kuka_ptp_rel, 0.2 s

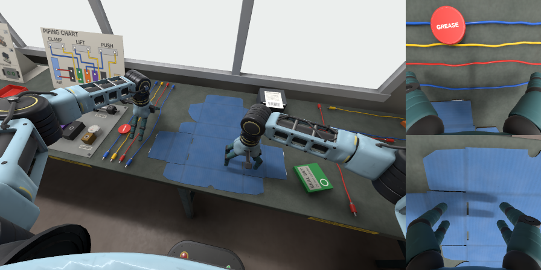R joints 74 28 -90 96 74 -83 -24, 454 -65 37, 0 0 -100, -6 100 0, 90, tips 18 -53 131, 19 53 131, -19 53 131, -19 -54 131. L joints 80 45 -96 66 -99 77 21, 567 362 29, 1 14 -99, 100 -4 1, 112, tips 19 94 113, 19 -95 113, -19 -94 113, -19 95 113. Torso joints 665. Base. Head 11 52. Camera 129 16 578, 61 12 -79, 20 -98 0

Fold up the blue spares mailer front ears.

R: PTP_REL {A1 0.80, A2 0.60, A3 0.77, A4 1.66, A5 0.84, A6 -1.29, A7 0.77}
R: GRIP(68.0)
R: SET_thumb({thumb_x -0.3, thumb_y 6.8, thumb_z -0.1})
R: SET_index({index_x 0.0, index_y -7.9, index_z -0.4})
R: SET_middle({middle_x 0.0, middle_y -6.9, middle_z 0.0})
R: SET_ring({ring_x 0.0, ring_y 6.0, ring_z 0.0})
L: PTP_REL {A1 2.46, A2 1.06, A3 -1.81, A4 2.25, A5 1.29, A6 0.72, A7 0.90}
L: SET_middle({middle_x 0.0, middle_y -0.1, middle_z 1.8})
